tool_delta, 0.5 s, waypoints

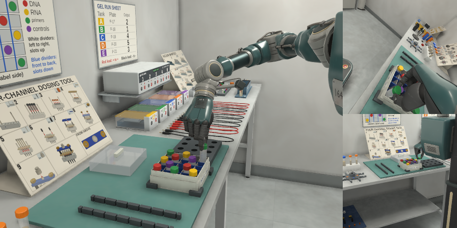R 87 334 808, -2 100 -1, -35 -2 -94, 8, tips 15 31 124, 16 63 125, 7 45 63, -10 43 56, -22 42 51. Camera 439, 0 28 96, 100 2 0

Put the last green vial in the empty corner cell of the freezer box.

R500499530500500500492t501510497i502489497m500500500r499500501l500500500
